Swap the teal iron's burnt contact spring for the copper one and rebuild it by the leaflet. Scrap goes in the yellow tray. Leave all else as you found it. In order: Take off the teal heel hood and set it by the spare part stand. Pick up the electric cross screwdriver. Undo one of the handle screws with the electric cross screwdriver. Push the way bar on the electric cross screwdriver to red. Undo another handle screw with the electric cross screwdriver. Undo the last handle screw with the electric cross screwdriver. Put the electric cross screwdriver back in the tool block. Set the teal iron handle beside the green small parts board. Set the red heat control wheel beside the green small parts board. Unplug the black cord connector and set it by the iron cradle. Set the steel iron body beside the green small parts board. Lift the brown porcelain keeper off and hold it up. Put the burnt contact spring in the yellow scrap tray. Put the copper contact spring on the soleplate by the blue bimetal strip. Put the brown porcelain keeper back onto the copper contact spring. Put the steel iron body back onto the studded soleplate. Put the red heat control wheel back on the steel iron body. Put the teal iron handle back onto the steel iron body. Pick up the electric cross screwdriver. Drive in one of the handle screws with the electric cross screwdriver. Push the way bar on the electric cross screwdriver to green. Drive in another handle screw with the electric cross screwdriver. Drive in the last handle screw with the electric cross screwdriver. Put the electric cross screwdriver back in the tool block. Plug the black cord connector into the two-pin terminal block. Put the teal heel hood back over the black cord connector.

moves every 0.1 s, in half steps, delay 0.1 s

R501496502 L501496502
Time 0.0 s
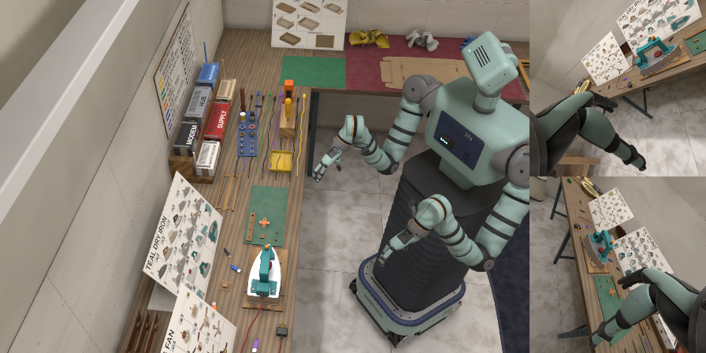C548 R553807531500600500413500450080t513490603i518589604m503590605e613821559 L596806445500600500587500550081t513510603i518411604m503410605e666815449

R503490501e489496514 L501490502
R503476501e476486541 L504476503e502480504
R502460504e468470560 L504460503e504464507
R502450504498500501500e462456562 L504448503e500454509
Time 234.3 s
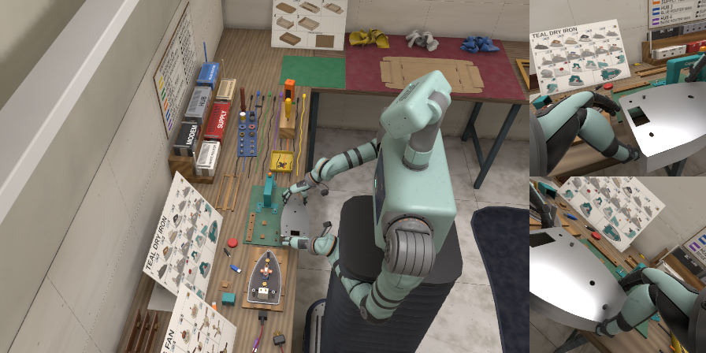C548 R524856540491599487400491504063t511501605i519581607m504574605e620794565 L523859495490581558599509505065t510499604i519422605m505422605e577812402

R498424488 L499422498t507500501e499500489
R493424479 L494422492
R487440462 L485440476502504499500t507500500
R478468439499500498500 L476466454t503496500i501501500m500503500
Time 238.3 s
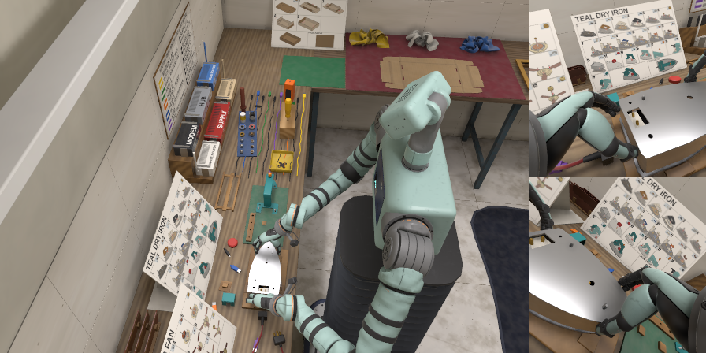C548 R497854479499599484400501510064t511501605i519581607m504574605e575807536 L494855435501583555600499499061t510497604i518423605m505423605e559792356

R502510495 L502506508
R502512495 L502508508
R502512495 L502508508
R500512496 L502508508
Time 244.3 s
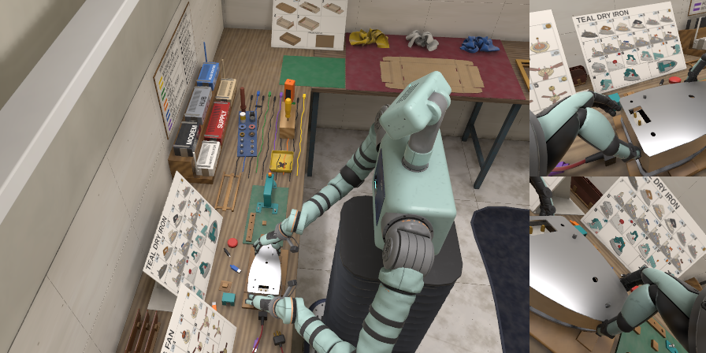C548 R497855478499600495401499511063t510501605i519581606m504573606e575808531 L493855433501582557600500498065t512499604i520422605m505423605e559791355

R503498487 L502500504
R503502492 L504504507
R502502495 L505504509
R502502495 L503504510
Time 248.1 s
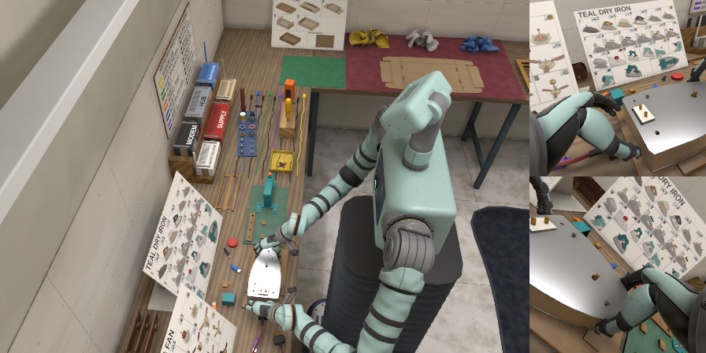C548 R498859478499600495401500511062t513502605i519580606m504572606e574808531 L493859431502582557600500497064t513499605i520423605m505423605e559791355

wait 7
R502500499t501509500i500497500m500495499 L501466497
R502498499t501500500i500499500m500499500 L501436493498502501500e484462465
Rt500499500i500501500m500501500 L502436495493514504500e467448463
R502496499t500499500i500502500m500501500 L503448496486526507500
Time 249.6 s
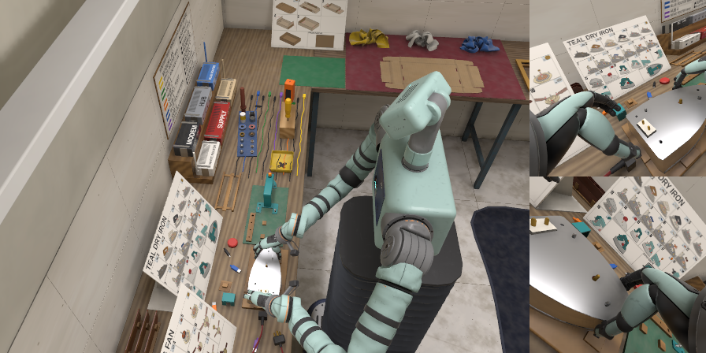C548 R498859477499600495401500511069t512498604i519584606m504576606e574808530 L493843429506589545597506476064t513499605i520423605m505422605e549776346

R501456502m501507500 L503480501482530509500
R502438504t500499500m501502499e496498505 L503480501480530510500
R491430509i501500500e477488516 L504480503480532510500
R476432519i500498501e464484518 L504482503482532509500
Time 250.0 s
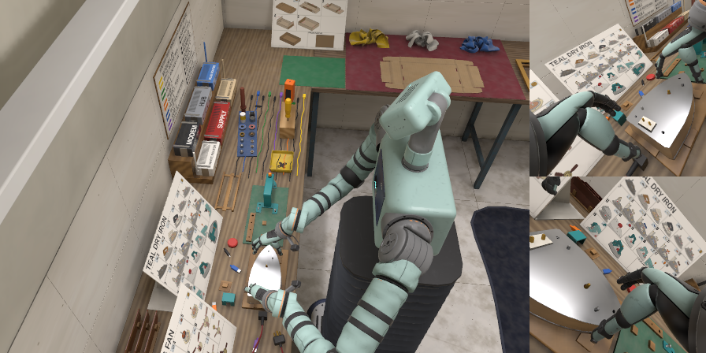C548 R497848478499600495401499511080t513493604i520589604m505585605e572807532 L493839428508596528586508450064t513499605i520423605m505422605e538764346

R451456536502500499500i500497501 L504482503481530507500
R431484549504500498500 L504482503480530508500
R422496554 L504480503480530510500
R421498557503500501500 L504482503482530509500
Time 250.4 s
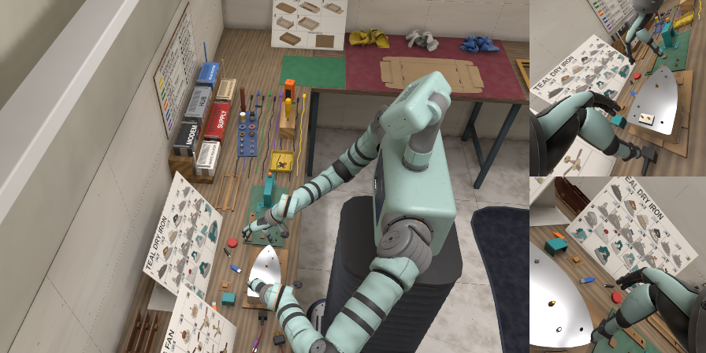C548 R485841486500600497401500511080t513493604i520586605m505586605e562802536 L494836428505599512571505430064t513499605i520423605m505422605e531755348

R423496556504498500500 L505484502484526508500
R427500554 L505486502488520506500
R440526545503500501500 L503490501493512504500
R456552532 L503496501
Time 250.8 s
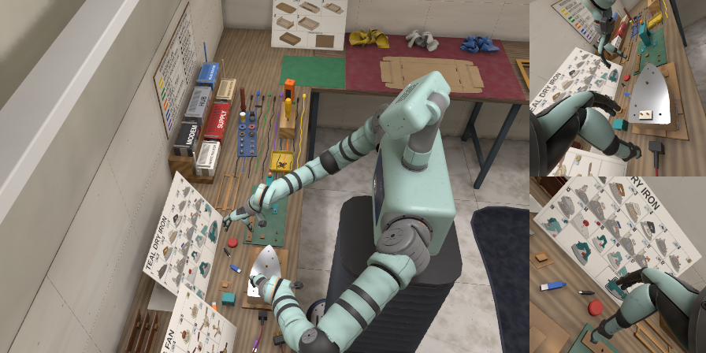C548 R468842498501600499401501510080t513493604i520586605m505586605e552795538 L494833428500600501557501418064t513499605i520423605m505422605e527749350

R477560516
R497552504
R504530500
hold
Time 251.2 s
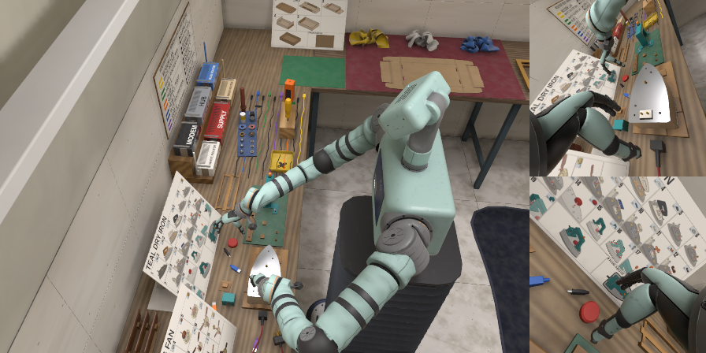C548 R463854501501600500401501510080t513493604i520586605m505586605e550795535 L494833427500600500557500418064t513499605i520423605m505422605e527749350

hold
hold
hold
hold
R504498503
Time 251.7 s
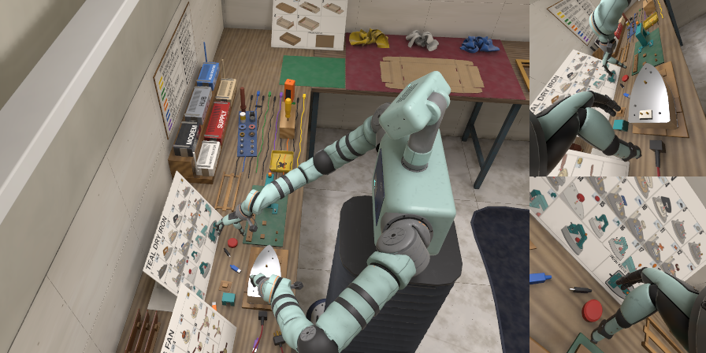C548 R463855501500600499401500510080t513493604i520586605m505586605e550795535 L494833428500600501557500418064t513499605i520423605m505422605e527749350

R505498504
hold
hold
hold
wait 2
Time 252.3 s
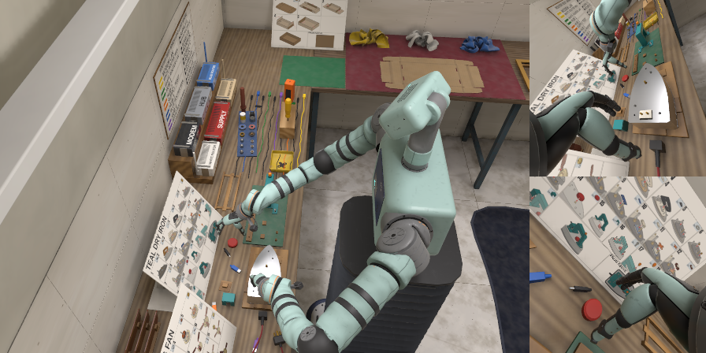C548 R463855501500600499401500510080t513493604i520586605m505586605e550795535 L494833427500600501557500418064t513499605i520423605m505422605e527749350

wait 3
R502510499t500505500i500495500m500494500
R502524499t500511500i500490500m500489500
R502528499t500503500i500499500m500498500
R502528499501500502500t500509500i500497500m500496500
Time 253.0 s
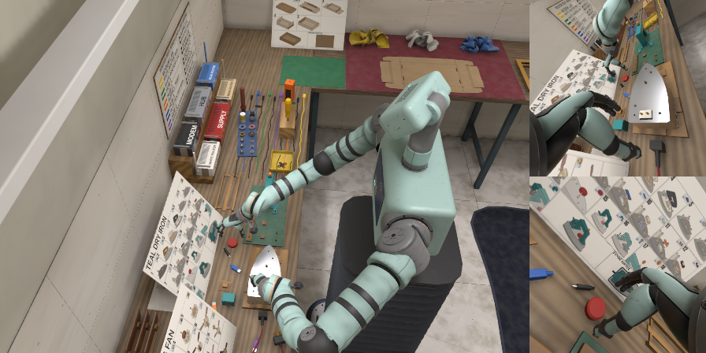C548 R463860501500600499401500510065t513501605i520579606m505578605e549795533 L494833427500600501557500418064t513499605i520423605m505422605e527749350

R500528500t500502500i500496500m500497500
R500526500t500503500i500497500
R502522499i500497499
R503518501t500507500i500499500m500497500
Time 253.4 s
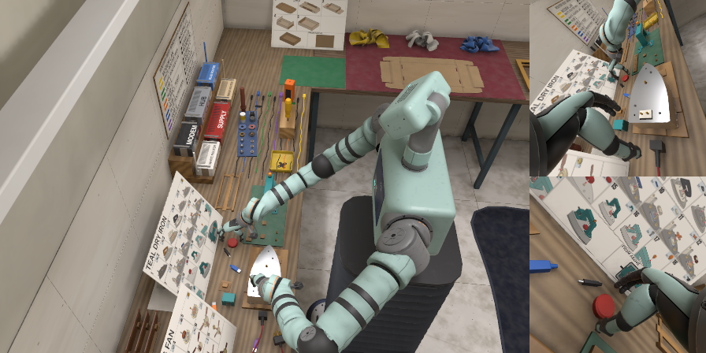C548 R463866500500600500401500510059t513504605i520576606m505575605e548795530 L494833427500600501557500418064t513499605i520423605m505422605e527749350

R503514501t500501500m500499500
R503510501t500499500i500499500
R503504501i500499500
hold
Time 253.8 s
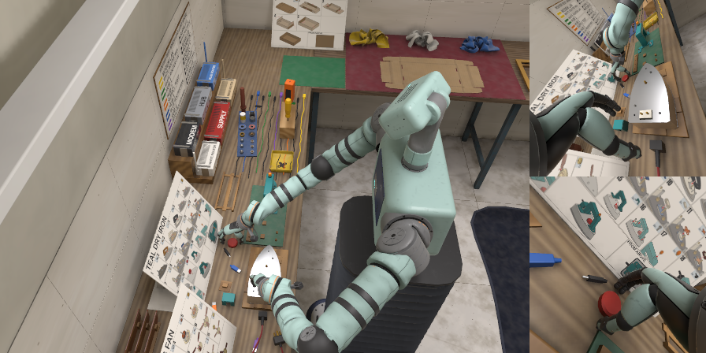C548 R463869500500600500401500510056t513506605i520575605m505574605e548794528 L494833427500600501557500418064t513499605i520423605m505422605e527749350

hold
Rt499500499i500498500m500497500
Rt500503500i500496500m500495500
Rt500504500i500496500m500495500
Rt500505500i500495500m500495500
Ri500496500m500495500
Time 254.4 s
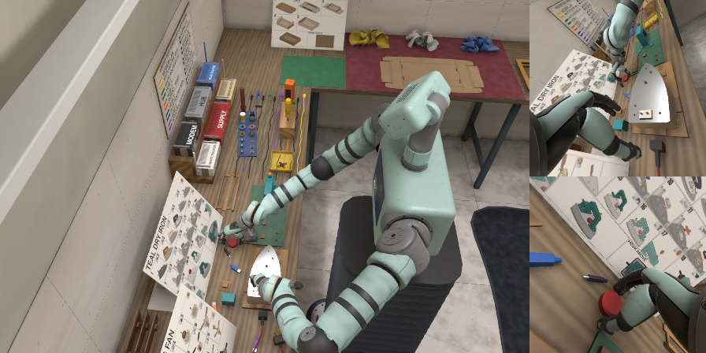C548 R463869500500600500401500510050t513508605i520571605m505570605e548794528 L494833427500600501557500418064t513499605i520423605m505422605e527749350

Rt500504500i500495500m500495500
Rt500504500i500495500m500495500
Rt500504500i500495500m500495500
Rt500504500i500495500m500495500
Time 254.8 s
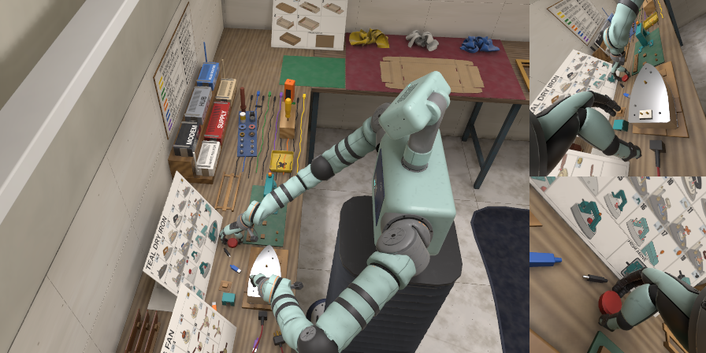C548 R463869500500600500401500510038t513513605i520565605m505563605e548794528 L494833427500600501557500418064t513499605i520423605m505422605e527749350

Rt500504500i500495500m500495500
Rt500499500i500494500m501500500
Rt500507499i500497499m500498499
Rt501516497i499495499m500494498
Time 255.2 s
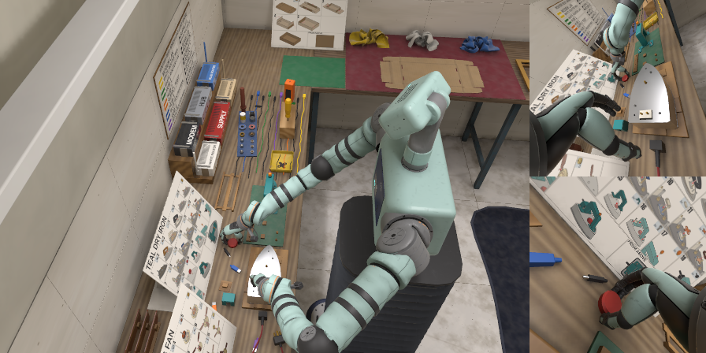C548 R463869500500600500401500510035t513513605i520560606m506560605e548794528 L494833427500600501557500418064t513499605i520423605m505422605e527749350

Rt501520496i499494498m500492498
Rt501514497m500494498
R501490502t501515497i499491498m500492498
R501480502
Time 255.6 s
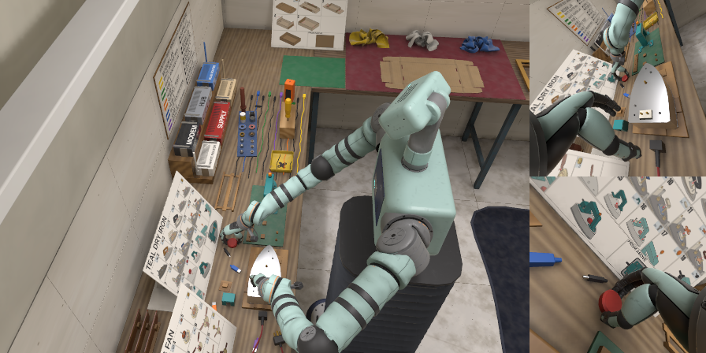C548 R463869500500600500401500510031t513516604i520561605m506560605e548794528 L494833427500600501557500418064t513499605i520423605m505422605e527749350

R503462501
R503444501t501516497e505500527
R503424501t501517496i499491498m499492497e505496531
R507412496t501520495i499490498m499491497e508498528
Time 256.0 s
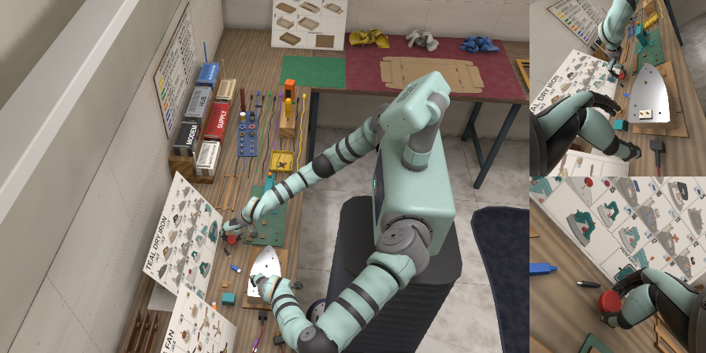C548 R463859500499600500401499510031t513516604i520561605m506559605e550795534 L494833427500600501557500418064t513499605i520423605m505422605e527749350

R527426475t501521495i499489498m500490497e515510512
R551450451
R563474436
R569490428
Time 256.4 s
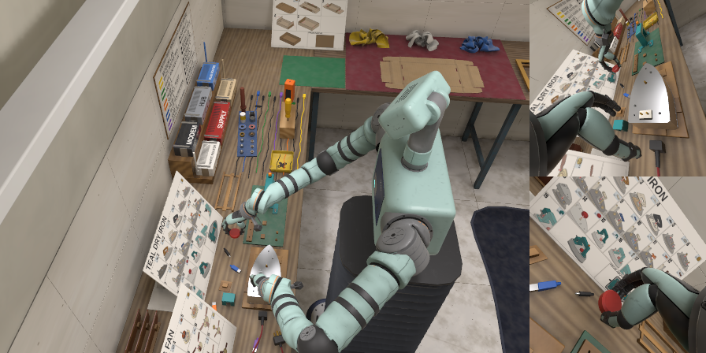C548 R469846495499600500401499510031t513516604i520560605m505559605e554797536 L494833428500600501557500418064t513499605i520423605m505422605e527749350

R571498425
R571498425500498500500e534524462
R571498427e534520462
R568500431e535518459
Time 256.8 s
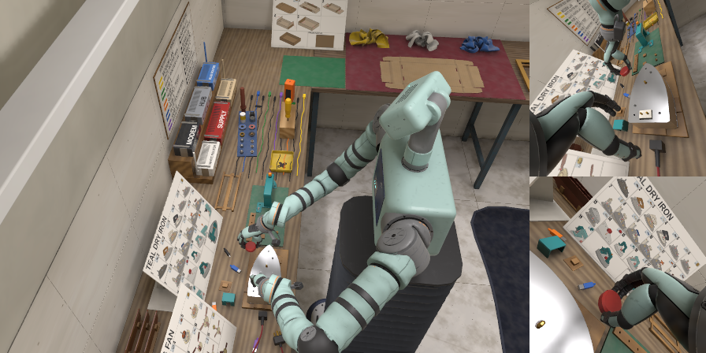C548 R484845478499600500400499510031t513516604i520560605m506559605e562804528 L494833427500600501557501418064t513499605i520423605m505422605e527749350

R554508447
R536514465
R520510483
R507502496
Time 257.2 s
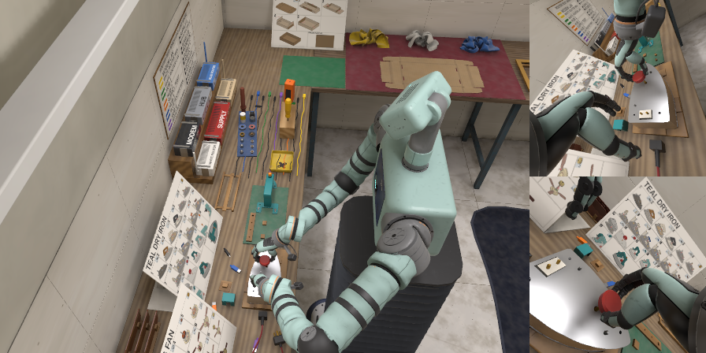C548 R496848466499600500400499510031t513516604i520560605m506559605e569807520 L494833427500600501557501418064t513499605i520423605m505422605e527749350

R501498502500498500500
hold
hold
hold
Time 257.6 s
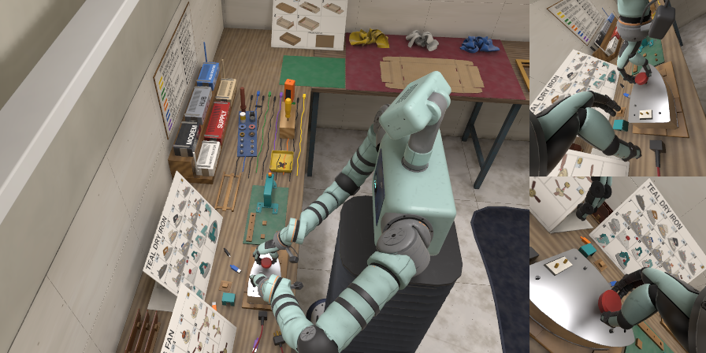C548 R496848465499600500400499509031t513516604i520560605m506559605e569807520 L494833427500600501557500418064t513499605i520423605m505422605e527749350

hold
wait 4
R503504505
R504510507
R503510505
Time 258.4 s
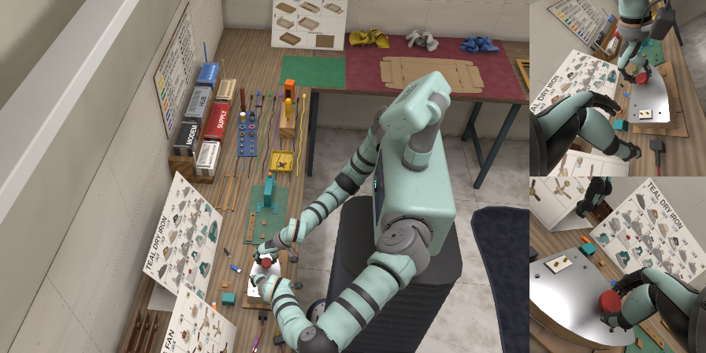C548 R496849466499600500400499509031t513516604i520560605m506559605e569807521 L494833427500600501557500418064t513499605i520423605m505422605e527749350

R503508501t502521495
R503506501
R503506501
R501508502
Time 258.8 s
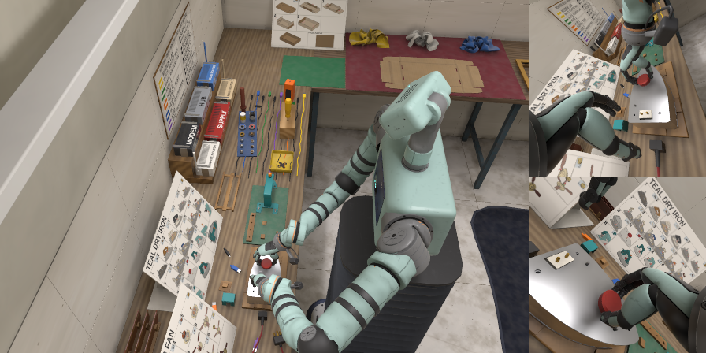C548 R496851466499600500400499509031t513516604i520560605m506559605e569807521 L494833427500600501557500418064t513499605i520423605m505422605e527749350

R501506502
R501504502
R503504501
R503504501
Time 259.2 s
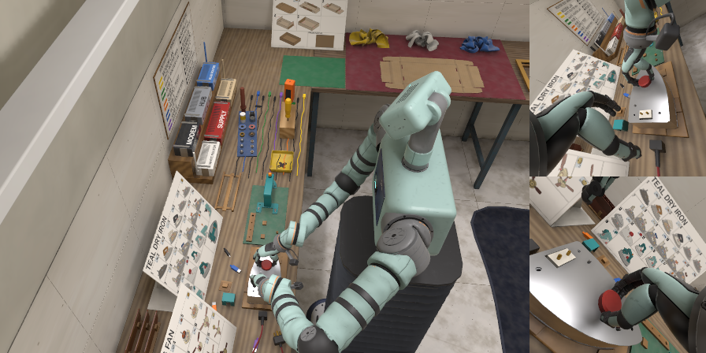C548 R496853466499600500400499509030t513516604i520560605m506559605e569807521 L494833427500600501557500418064t513499605i520423605m505422605e527749350

R502506504
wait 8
R504504503t501512498i499494499m500495499
R504502503t500501500i500499500m500499500
Rt500499500i500501500m500501500
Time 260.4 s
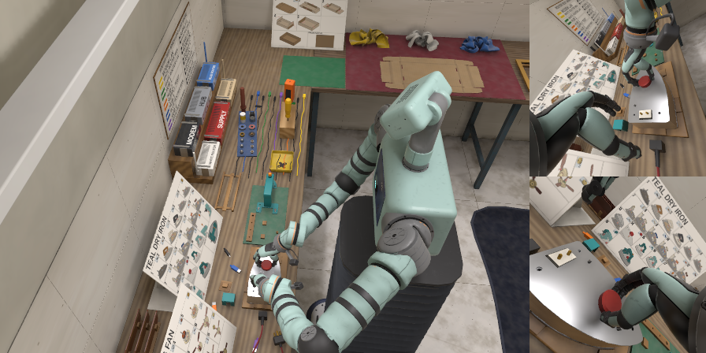C548 R496853466499600500400499509031t513516605i520561606m506559605e569807521 L494833427500600501557500418064t513499605i520423605m505422605e527749350

R504500503t500499500i500501500m500501500
Rt500498500i500502500m500502500
R501496502t500497500i500503500m500503500
R501488502t499492500i500509500m500510500
R503474501t499491500i499509500m500511500
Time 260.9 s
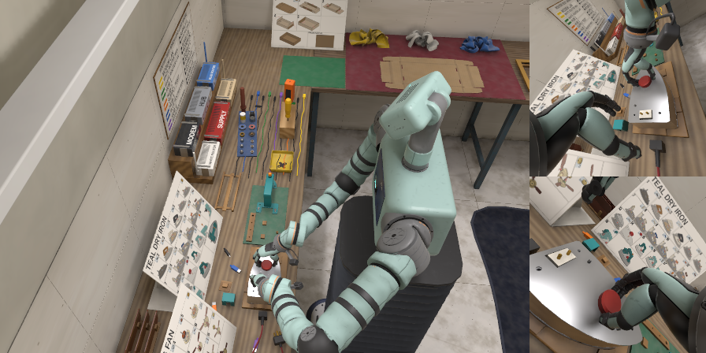C548 R496852466499600500400499509041t513511605i521566606m506565606e569807521 L494833427500600501557500418064t513499605i520423605m505422605e527749350

R503450501t499495500m500507500e499500498
R503432505t500499500i500502500e499500498
R503434528e505502509
R503448555500502500500e504500534
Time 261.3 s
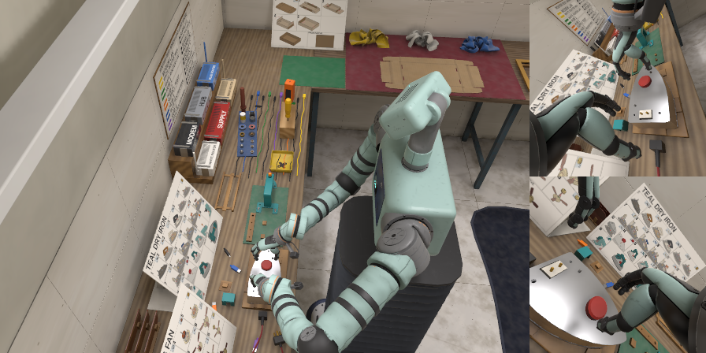C548 R496840468499600500400499509052t513507605i520572606m506571605e570807522 L494833427500600501557501418064t513499605i520423605m505422605e527749350

R504472581e507498562
R502490600e516496575
R503496606e522494577
R505498605e523488576
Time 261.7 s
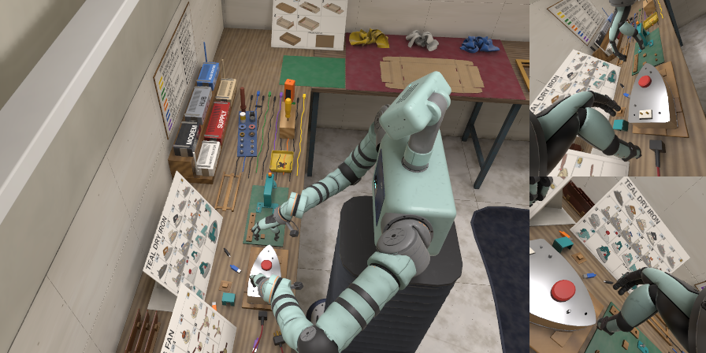C548 R497836486499600500400499509052t513507605i520572606m506571605e572807533 L494833428500600501557500418064t513499605i520423605m505422605e527749350

R504498604502502499500e523482576
R504498604
R502498605
R502498605
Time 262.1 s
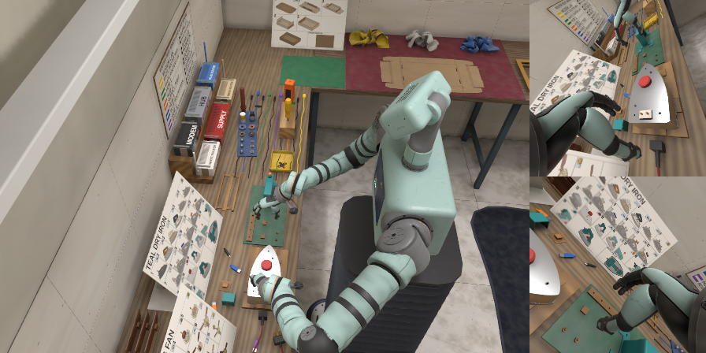C548 R497836509499600500401499510052t513507605i520572606m506571605e578803550 L494833428500600501557500418064t513499605i520423605m505422605e527749350

R502498605
R504498604
R504498604500502500500e524456564
R504498604
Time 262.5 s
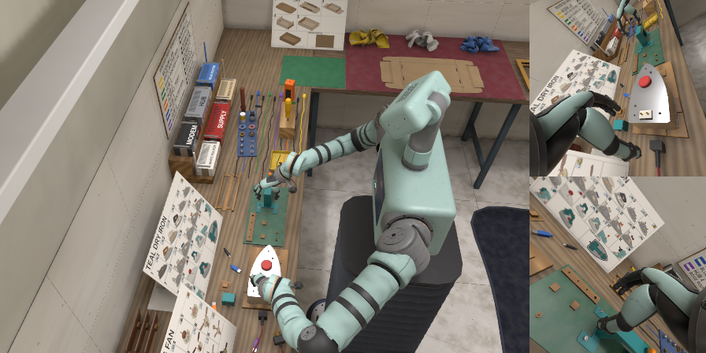C548 R498837535500600500401500510052t513507605i520572606m506571605e586793569 L494833428500600501557500418064t513499605i520423605m505422605e527749350

R504496604
R503500597
R503514571
R503526541
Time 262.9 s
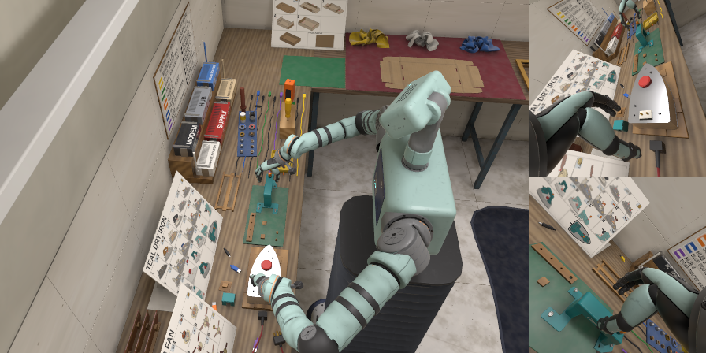C548 R498838555500600500401500511052t513507605i520572606m506571605e591785578 L494833428500600500557500418064t513499605i520423605m505422605e527749350

R503518519
R502504504
hold
hold
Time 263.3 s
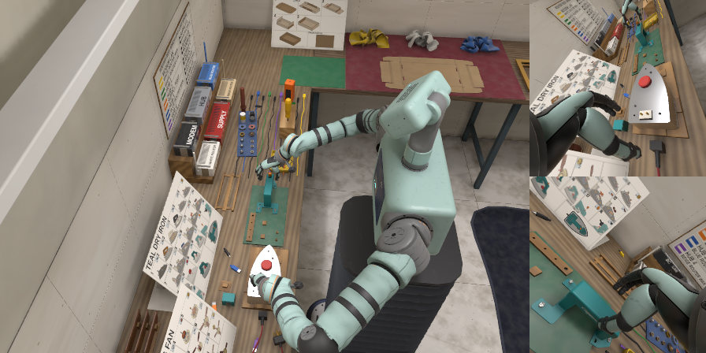C548 R498841558500600500401500511052t513507605i520572606m506571605e591785578 L494833428500600500557500418064t513499605i520423605m505422605e527749350

hold
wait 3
R501498497499500498500
hold
hold
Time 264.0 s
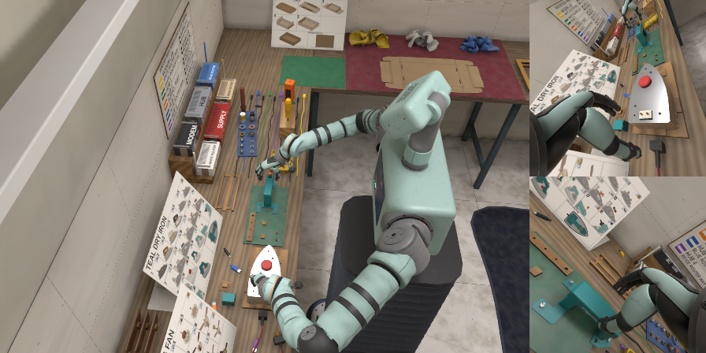C548 R498841557500600500401500511052t513507605i520572606m506571606e591785578 L494833428500600500557500418064t513499605i520423605m505422605e527749350

R502496499
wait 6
R502518499
R500540500503500501500
R500540500
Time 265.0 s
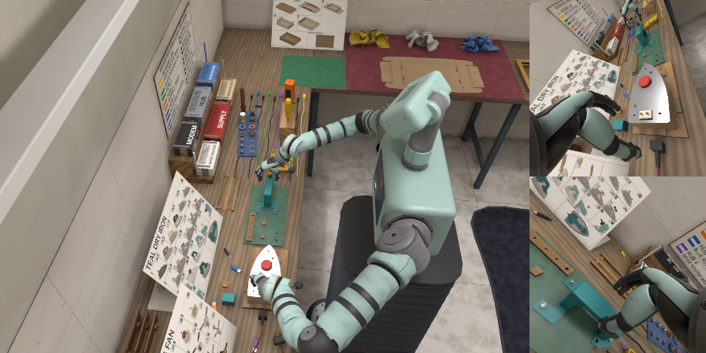C548 R498844557500600500401500511052t513507605i520572606m506571606e590787576 L494833428500600500557500418064t513499605i520423605m505422605e527749350

R502530499
R502520499
R502514499
R503506501
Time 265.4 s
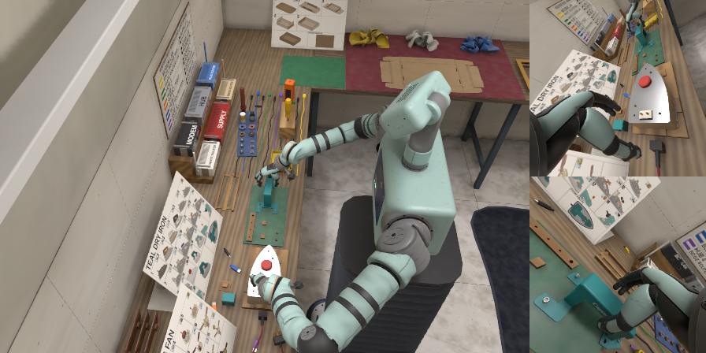C548 R498851557500600501401500511052t513507605i520572606m506571605e590789574 L494833428500600500557500418064t513499605i520423605m505422605e527749350

hold
hold
hold
Rt500505500i500496500m500495500
hold
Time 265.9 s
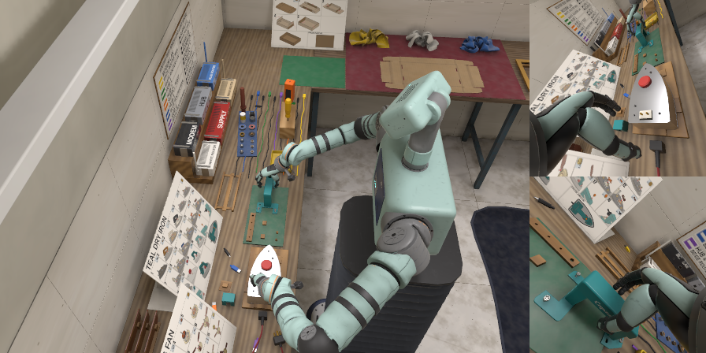C548 R498852558500600501401500511052t513507605i520572606m506571606e590789574 L494833428500600500557500418064t513499605i520423605m505422605e527749350

Rt500505500m500495500
Rt500504500i500495500m500494500
Rt500504500i500495500m500494500
Rt500504500i500494500m500494500
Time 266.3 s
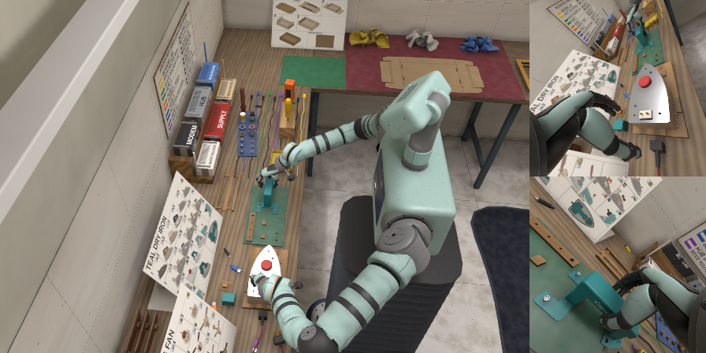C548 R498852558500600501401500511038t513513605i520565606m506563606e590789574 L494833428500600500557500418064t513499605i520423605m505422605e527749350

Rt500504500i500494500m500494500
Rt500504500i500493500m500494500
Rt500505500i500493500m500494500
Rt500499500i500493500m500499500
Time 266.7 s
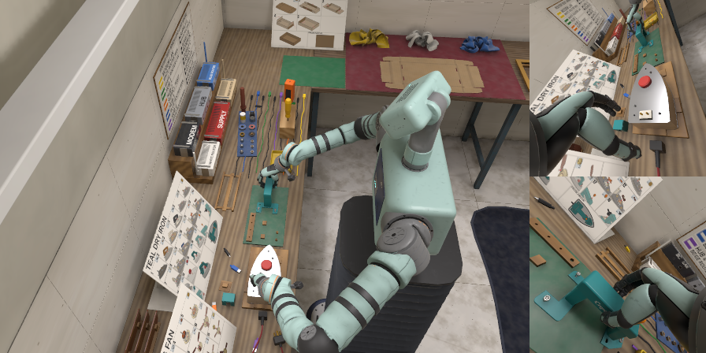C548 R498852558500600501401500511028t513516605i521558606m506557606e590789574 L494833428500600500557500418064t513499605i520423605m505422605e527749350

R502498499t500502499i499497499m500497499
Rt500511498i499495498m499494498
Rt501520496i499493498m499492497
Rt502524494i499490497m499490496
R502494499
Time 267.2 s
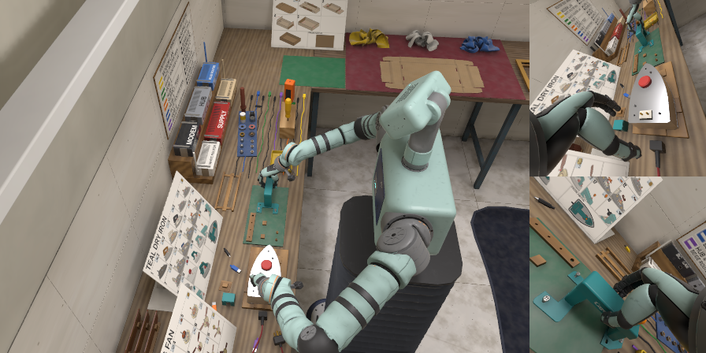C548 R498852558500600501401500511026t513517605i520556606m505556606e590789574 L494833428500600500557500418064t513499605i520423605m505422605e527749350

R500486500i498489497m500489496
R500478500
R502470499
R502452499
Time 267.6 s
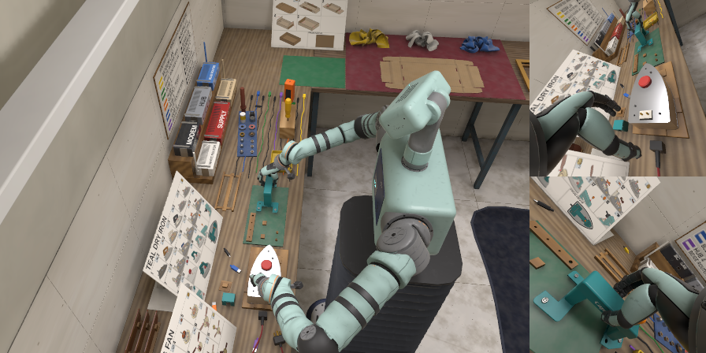C548 R498849558500600501401500511025t513518605i520556606m506556606e590789575 L494833428500600500557500418064t513499605i520423605m505422605e527749350

R502426499
R503412487
R501410468
R499430442
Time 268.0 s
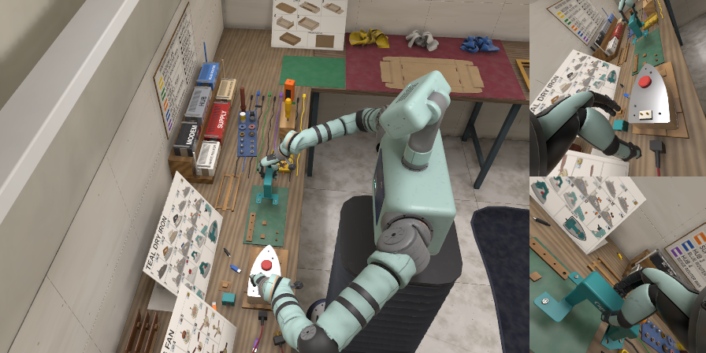C548 R498833556500600501401500511025t513518605i520556606m506556606e590784579 L494833428500600500557500418064t513499605i520423605m505422605e527749350

R498464413
R498486395
R499494390
R499496390
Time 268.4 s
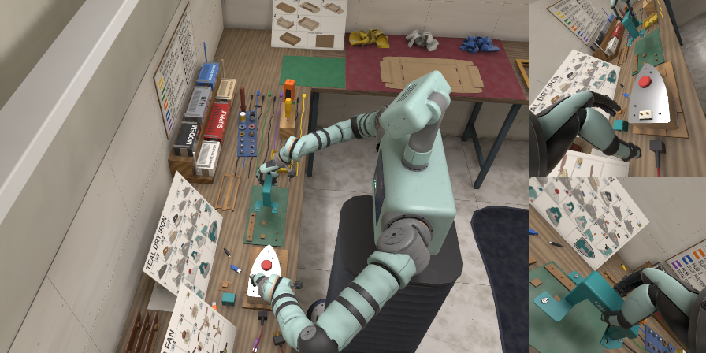C548 R497827536500600501401500511025t513518605i520556606m506556606e584788575 L494833428500600500557500418064t513499605i520423605m505422605e527749350

R498496393
R498496393498498501500
R498496393
R499496394e461526425
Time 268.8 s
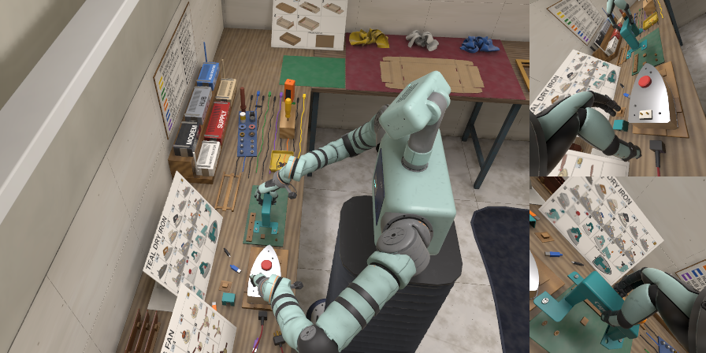C548 R496827512500600501401500510025t513518605i520556606m506556606e576798560 L494833428500600500557500418064t513499605i520423605m505422605e527749350

R501498394e462522423
R501498394e464518417
R499496394e467514415
R498494393e460500424 L503496501
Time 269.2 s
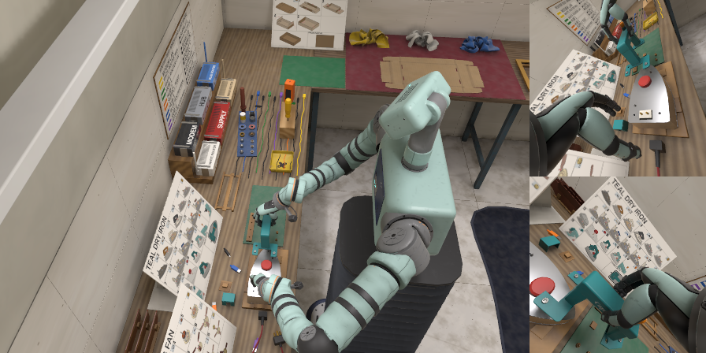C548 R496827488500600501401500510025t513518605i520556606m506556606e568803542 L494833428500600500557500418064t513499605i520423605m505422605e527749350

R499496394e453490432
R501498402e463490433
R501500414498498501500e475492434
R500508439e483492455
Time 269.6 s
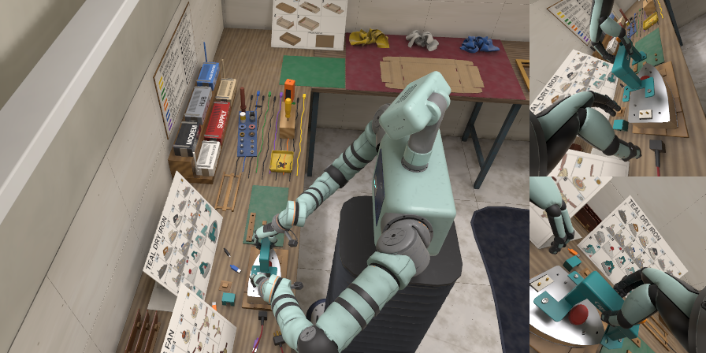C548 R495827465500600501401500510025t513518605i520556606m506556606e559802525 L494833427500600501557500418064t513499605i520423605m505422605e527749350

R501520472e492494484
R504520495
R503508505
R502500504500500500500
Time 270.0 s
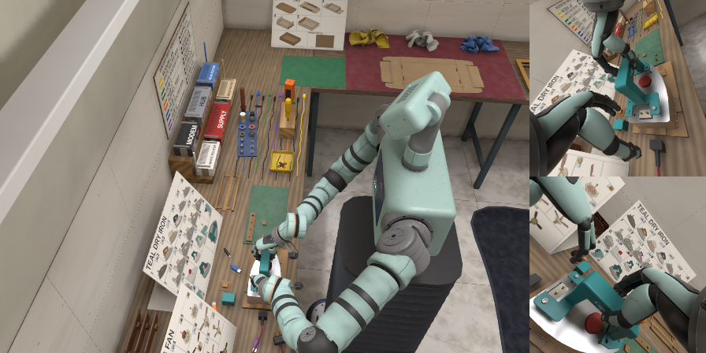C548 R495832459500600500400500510025t513518605i520556606m506556606e557801520 L494833428500600501557500418064t513499605i520423605m505422605e527749350

hold
hold
hold
hold
